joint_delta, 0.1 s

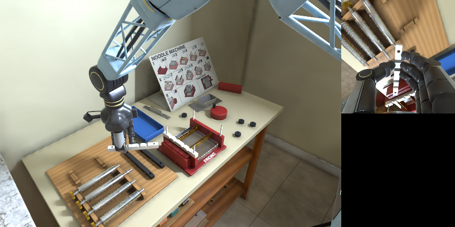R joints -34 53 -26 89 28 44 44, 781 217 132, 3 -2 -100, 69 -72 3, 11, tips 0 -19 175, 30 15 177, 0 15 178, -30 14 178. Torso joints 647. Base. Camera 275 586 697, 50 -64 -59, -80 -60 -3

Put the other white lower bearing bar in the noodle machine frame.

R508472472556521493530489t500516493i500493497m500491497r500491497 B500500500
